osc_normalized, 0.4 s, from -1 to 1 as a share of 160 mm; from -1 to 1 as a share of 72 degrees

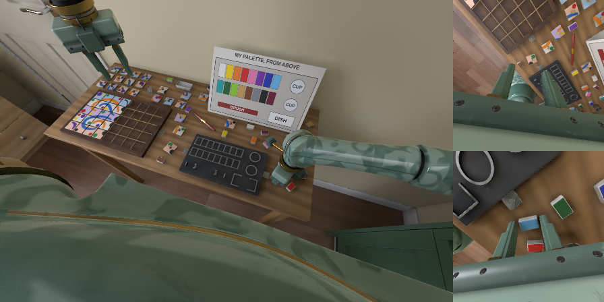R 360 -95 21, 0 -1 -100, 93 -37 1, 37. L 392 411 297, -1 0 -100, 65 -76 0, 44. Base. Camera 117 20 584, 44 15 -88, 31 -95 0

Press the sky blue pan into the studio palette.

[-0.001, 0.000, -0.013, 0.000, 0.000, 0.000, 0.33, 0.000, 0.000, 0.000, 0.000, 0.000, 0.000, 0.21, 0.000, 0.000, 0.000]
